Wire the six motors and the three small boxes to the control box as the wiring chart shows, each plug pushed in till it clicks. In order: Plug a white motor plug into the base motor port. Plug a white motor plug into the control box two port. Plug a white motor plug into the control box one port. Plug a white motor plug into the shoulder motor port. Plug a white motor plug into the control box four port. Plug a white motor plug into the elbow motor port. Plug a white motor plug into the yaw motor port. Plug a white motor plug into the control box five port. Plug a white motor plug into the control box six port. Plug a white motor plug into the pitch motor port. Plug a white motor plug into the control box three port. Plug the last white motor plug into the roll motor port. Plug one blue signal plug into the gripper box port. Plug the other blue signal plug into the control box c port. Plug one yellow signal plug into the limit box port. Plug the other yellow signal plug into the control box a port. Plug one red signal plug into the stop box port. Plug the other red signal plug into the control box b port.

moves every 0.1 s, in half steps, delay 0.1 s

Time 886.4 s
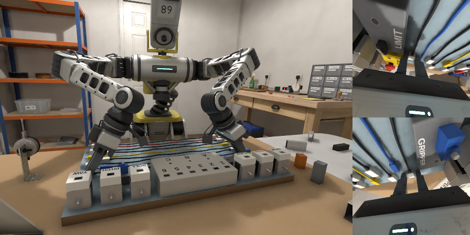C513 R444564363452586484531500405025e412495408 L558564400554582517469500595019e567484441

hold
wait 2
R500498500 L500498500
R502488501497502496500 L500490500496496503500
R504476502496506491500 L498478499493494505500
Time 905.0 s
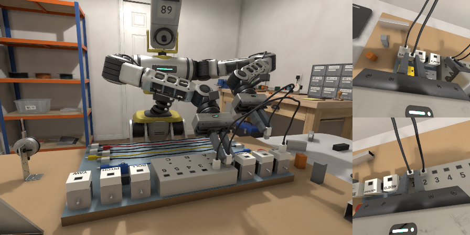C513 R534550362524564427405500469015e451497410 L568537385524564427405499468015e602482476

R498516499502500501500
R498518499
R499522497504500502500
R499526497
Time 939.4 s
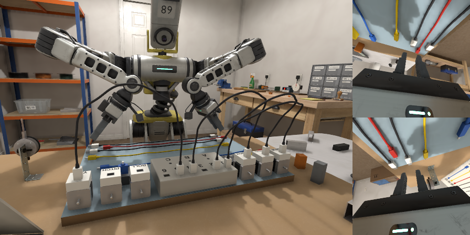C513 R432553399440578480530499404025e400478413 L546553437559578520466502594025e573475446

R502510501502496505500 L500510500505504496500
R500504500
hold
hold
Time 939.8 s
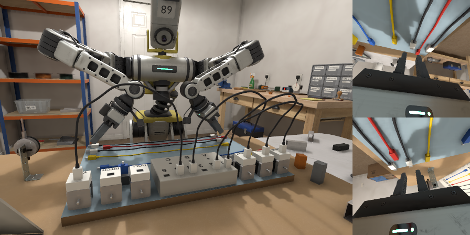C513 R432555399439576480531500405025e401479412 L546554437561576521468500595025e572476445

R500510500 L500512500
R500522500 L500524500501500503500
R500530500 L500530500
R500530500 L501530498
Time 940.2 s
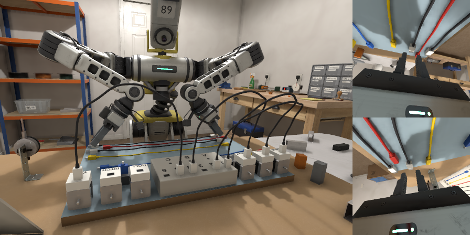C513 R432559399439577480531500405025e402481411 L546559437560577521468499595025e571479444

R500528500 L501528498
R500524500 L500522500
R500514500 L500514500
hold
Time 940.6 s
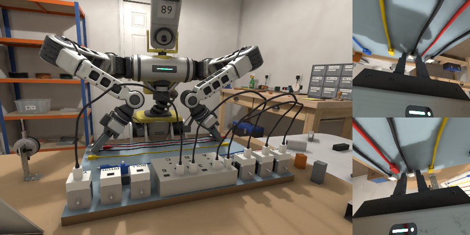C513 R432564399439577480531500405025e404484410 L546564437560577521468499595025e571482443

L500500500
R500498500502500501475 L500498500500502500475
hold
R500500500 L500500500
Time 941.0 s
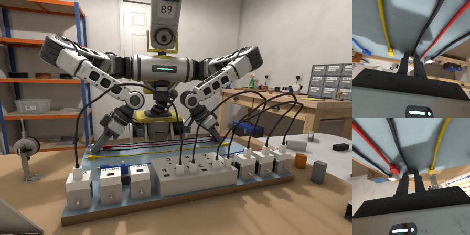C513 R432563399439576480531501405015e404484410 L546563437561577520469500595015e571482443

hold
R500498500499500497500 L500498500497498501500
R502490501498502495500 L498488499495496502500
R502480501496506494500 L496476500491494504500
R504468502494510490500 L494460499487488507500
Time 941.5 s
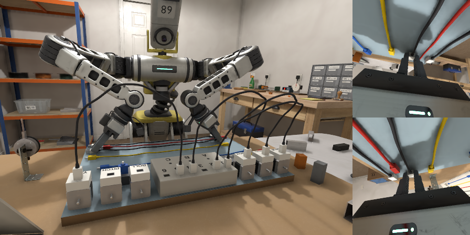C513 R432563399440578480531500405015e403484411 L546562436560578519467501595015e571481444

R506458501492512485500 L494450495481484511500
R506456496489516481500 L492454485476482512500
R508460488489518478500 L488464476476480512500
R507470481490518477500 L486474466475478514500
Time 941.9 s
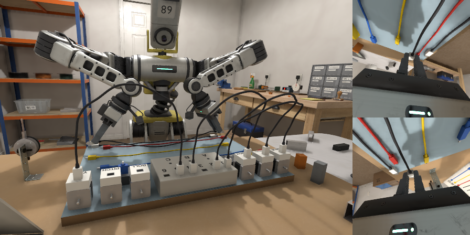C513 R433554399447583481521491403015e396479414 L544553435552584514457512590015e577474448

R507478477490518477500 L487478460473478513500
R509484473489518478500 L487482460473478513500e510486512
R510486471487518478500 L487486460473480513500e510486512
R508488471487518478500 L488488458472480515500
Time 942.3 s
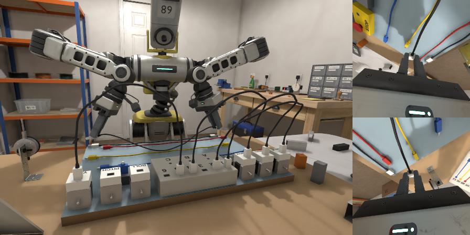C513 R435549393461590480503479402015e388478419 L541547426541591503439524576015e580470452

R508488471488518476500 L488488458472478515500
R508488471488518476500 L488488458475478514500
R508490471487520478500 L488488458475480514500
R509490469487518478500 L488490458473480513500
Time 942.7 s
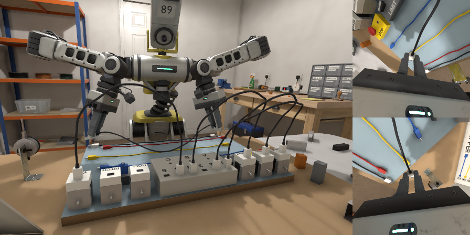C513 R437546387474594476484471405015e384479422 L538545416531595490425531559015e582470454

R509492469490518477500 L488492458473478513500
R508492471490518477500 L488490458473478513500
R508492471488518476500e484498514 L489490456472480515500
R509490469487518478500e485500512 L489490456472480515500
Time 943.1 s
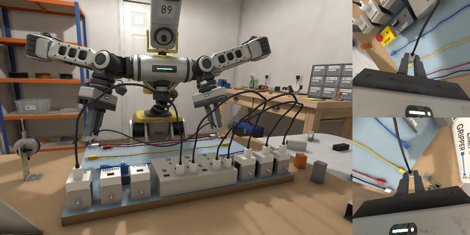C513 R439544381485595471468468411015e381480424 L536543408525594477415533541015e583471454

R507490468487518478500 L488490458473478513500
R507492468488518476500 L486490457473478513500
R507492470488518476500 L485488454473480513500
R508490471487518478500 L482488452473480513500
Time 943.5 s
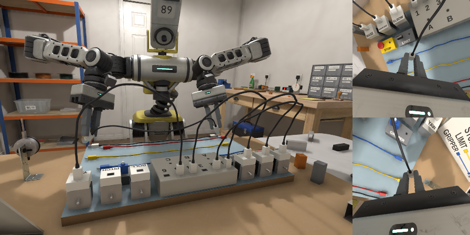C513 R441542374498593464450468420015e378481426 L534541399521590462407530520015e583472454

R509490469487518478500 L480490451473480513500e485504486
R507490468490518477500 L478492451473480513500e480504483
R507490468490518477500 L475490449472480515500
R508492466487520478500 L466492444472478515500
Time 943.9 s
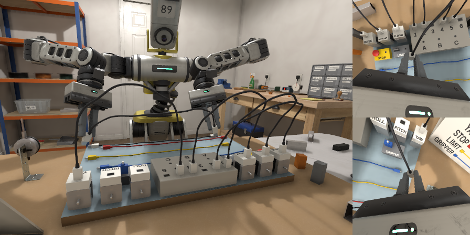C513 R443540367508589455434471430015e376483428 L529538388519583447403522499015e579473451

R510490467487520478500 L456494441475478514500
R510490467488518476500 L443498437476480512500
R508490466488518476500 L430502435477484510500
R510492467487518478500 L419510438482488509500e411522459
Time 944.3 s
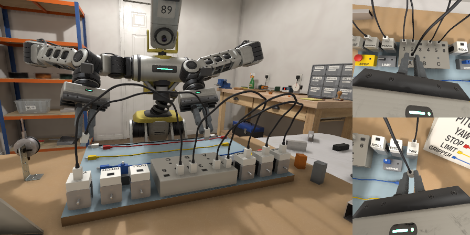C513 R445538360517582445420479444015e375485428 L520537375521573435403510480015e570478443

R513492466487518478500 L416514444487490507500e404522464
R516494468489518478500 L421516448488492505500e411532472
R518496469489518478500 L431516451491494504500e418534480
R524502472489516478500 L450520452494496504500
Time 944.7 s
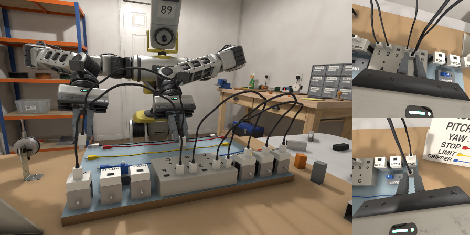C513 R448537353522574436410489457015e376487427 L503540361523567429404502471015e550484435

R529506479491512482500 L469522455495498502500
R525506486493510487500 L491524461
R517504489496508491500 L503522468
L505512482
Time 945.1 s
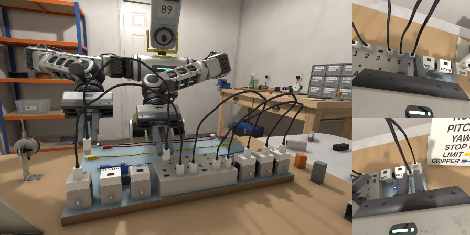C513 R453538348524566429406499467015e379490424 L495545352524564427405499468015e538490433

R503502499498500499500
hold
hold
hold
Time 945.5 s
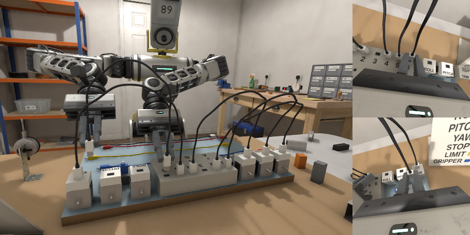C513 R454538347524564427405500469015e380491423 L496546349524564427405499469015e537492433

hold
hold
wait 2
L500502500
L501506498
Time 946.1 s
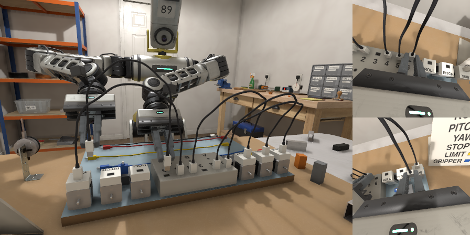C513 R454538347524564428405500468015e380491423 L496546349524564427405500469015e537492433

L501510498
L500510500
L500510500
L500512500
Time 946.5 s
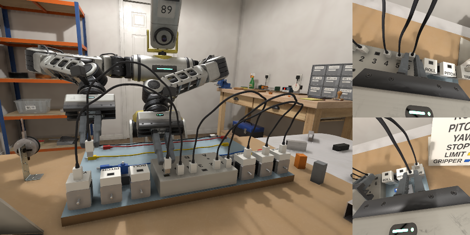C513 R454538347524564428405500468015e380491423 L496548349524564427405500469015e536493433

L500512500
L498512499
L500512500503500499500
L500514500
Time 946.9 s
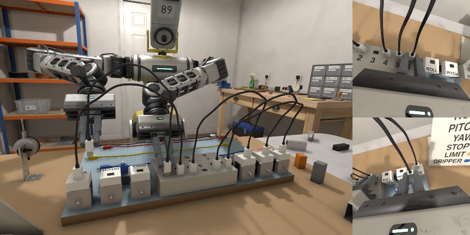C513 R454538347524564427405500468015e380491423 L496550349524564427405500468015e536494433

L500518500
L500518500502500501500
L501522498
L501524498
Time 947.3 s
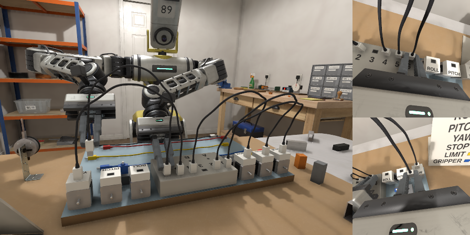C513 R454538347524564427405500468015e380491423 L496551349524564427405500469015e535495433

L501528498
L501524498504500502500
hold
hold
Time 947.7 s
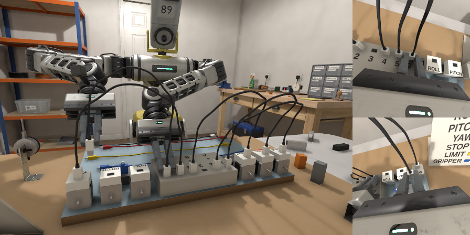C513 R454538347524564427405500468015e380491423 L496553349524564427405500468015e535496434

L503510499502500501500
L503500499500500500510
L503496499500500500507
L501496498
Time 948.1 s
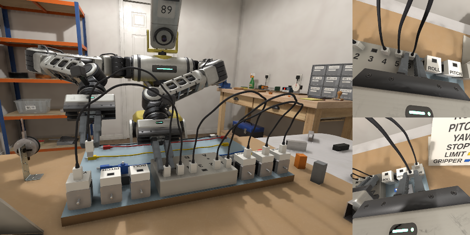C513 R454538347524565428405500468015e380491423 L496553349524564427405500468023e536496433

hold
L498498504
L496492512
L493482523
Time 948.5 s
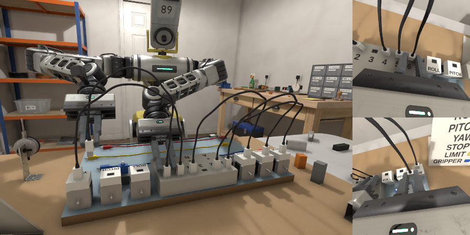C513 R454538347524564428405500468015e380491423 L496552350524564427405500468022e536495433

L491472540503500499500
R502500501 L497464555504502497500
R511500501 L514460565510508494500
R524500501e519492485 L535458572518514491500e566444511
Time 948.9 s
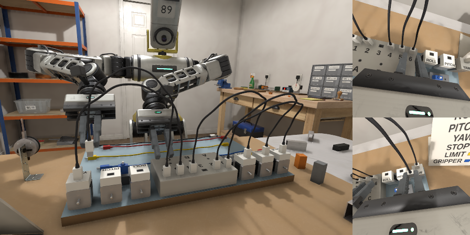C513 R454538347524564428405500468015e380491423 L494546358524564427405501469022e540490434

R540500500 L551460571523516490500
R549502496499502502500 L558462570524518488500
R542510483 L562464568525520486500
R530516473500500500500 L563466566527520487500
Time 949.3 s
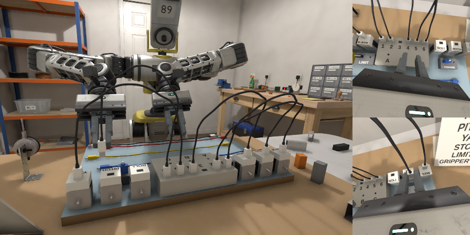C513 R462538347524564427405500469015e386490419 L504537373521573435402512482022e556479438

R517516471 L557470561524516488500
R510512476 L550474552521514490500
R502508487 L538480540515512492500
R500502496 L527486527512508495500
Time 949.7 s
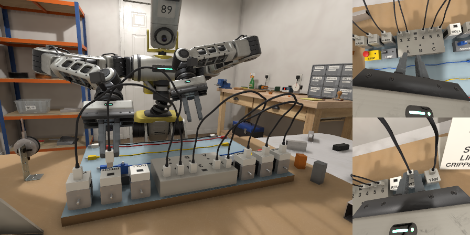C513 R467541341523565427405500469015e392492415 L516530387519582445402522498022e570472445

L513494514
L504498505504500497500
L502500501
L500500500500500500500
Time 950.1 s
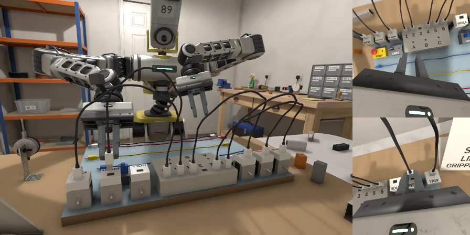C513 R467542340524565427405500469015e392492415 L519529390520584449403524503022e573470448

hold
R502504501
R502510501501500498500
R502512501
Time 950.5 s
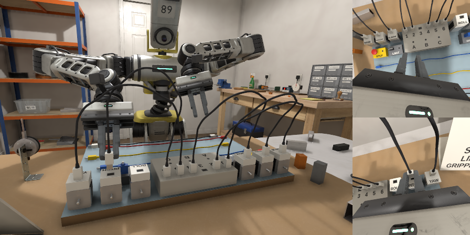C513 R467542341524564427405500469015e392492415 L519528390520584449403524503022e573470448

R500512500
R500512500
R500512500
R500512500502500501500
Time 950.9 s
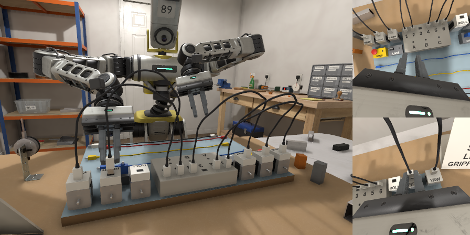C513 R467545341524565428405501469015e393494415 L519529390520584449403524503022e573470448

R500512500
R500516500
R500518500 L501502498
R500520500504500500500e506500496
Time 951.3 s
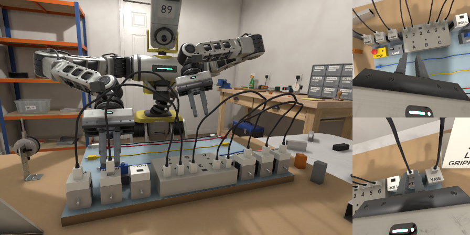C513 R467546341524565428405500469015e393494415 L519528390520584449403524503022e573470448

R500522500e506498496
R500526500
R500530500
R500532500
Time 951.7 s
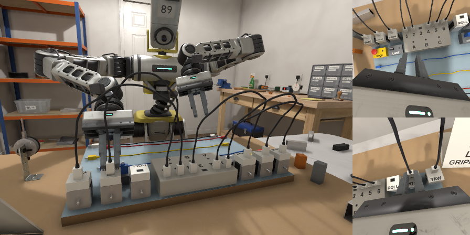C513 R467547341524565427405501469015e393494415 L519529391520584449403524503022e573470448

hold
hold
R500510500504500502500 L499502497500500500503
R500500500500500500510
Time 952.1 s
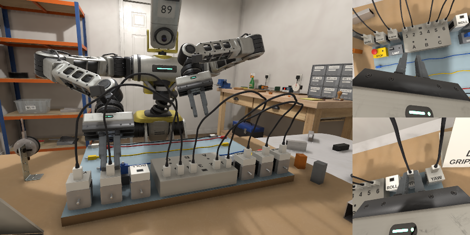C513 R467548341524565427405500469015e393495415 L519529390520584449403524503025e573470448

R502496501500500500507 L501500498
hold
R500498500
R497498501 L499500502
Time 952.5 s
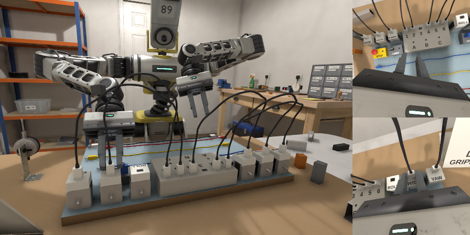C513 R468547341524564427405500469022e393494415 L520529390520584449403524503025e574470448

R494490512 L502502505504502497500
R490482529 L505504512506504496500e502490505
R484474548503496504500 L507506522509508496500e505492507
R477472562506492510500 L509506527512510495500
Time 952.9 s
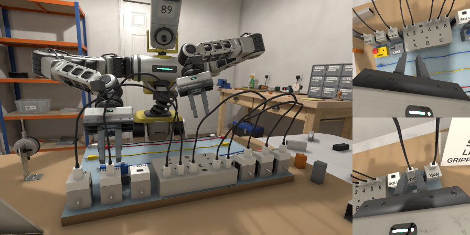C513 R466545345524565428405500469022e391494416 L520529392520585451404526506025e574469448

R473480565509486518500 L512510533515512492500
R473494562512480524500e470472523 L514512539518514491500
R473500556515478528500 L515512541521514490500
R475502553515478528500 L515512541522516489500
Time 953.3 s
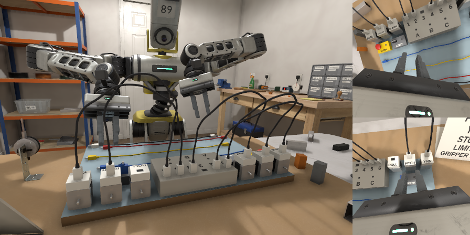C513 R460541359522573435410489457022e383488421 L523531400521589460406530518025e576469450

R476504551515478528500 L515512541522516489500
R475504548515478528503 L517512542521516490500
R477502544515478528500 L517510542519516489500
R475504544515478528500 L516510540519516489500
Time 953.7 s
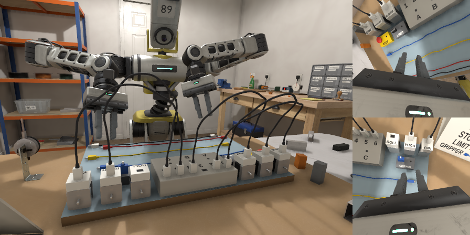C513 R454541370515583447422477441025e379485424 L526534409523593471412533535025e578469452

R476504542515478528500 L516510540522514489500
R476504542515478528500e501484503 L515512541522514489500
R476502542515478528500e504478502 L515510541521516490500
R476502542515480528500e505486498 L516510540521516490500
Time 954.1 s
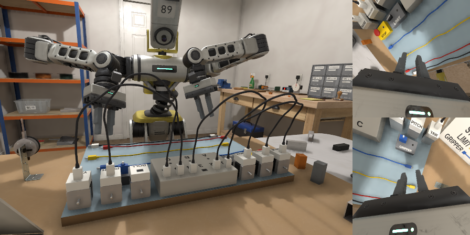C513 R448542380503591459442469425025e379481426 L530536419529594484421533552025e580469453

R477504540515480528500e506490496 L517510540521516490500
R475504539515478528500 L516510540522516489500
R476502542515478528500 L516510540520516488500
R476502542515478528500 L516510540519516489500
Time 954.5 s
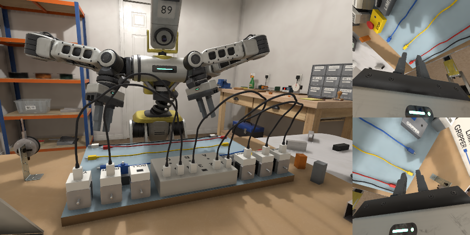C513 R443543389490594469462467413025e380479425 L533538428535593495431530566025e580469453

R475504539513478527500 L516510540521516490500
R475504539513480527500 L516510540522514489500
R475504539515480528500 L516512540522516489500
R475504539515478528500 L517514538521516490500e497502496
